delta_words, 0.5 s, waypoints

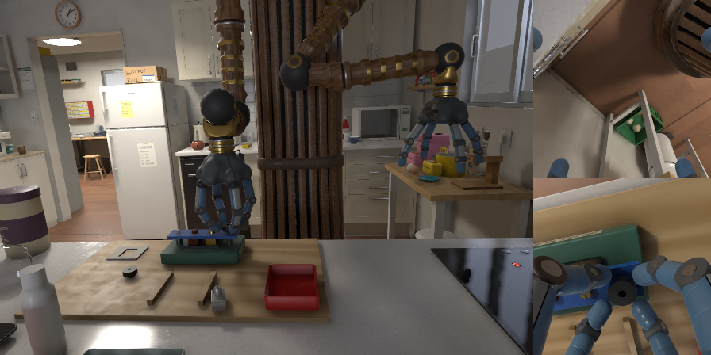R -110 284 755, 0 100 0, 47 0 -88, 38, tips 0 -29 179, 29 0 179, 0 28 178, -29 0 178. L 501 187 935, 0 100 0, -100 0 3, 195, tips 0 110 179, 110 0 179, 0 -110 179, -110 0 179. Camera 1231, -1 22 97, 100 5 0

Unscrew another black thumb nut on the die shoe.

R away 1 cw 53 close 1t500500500i500500500m500499500r501500500 L left 1 near 1 tipaway 0
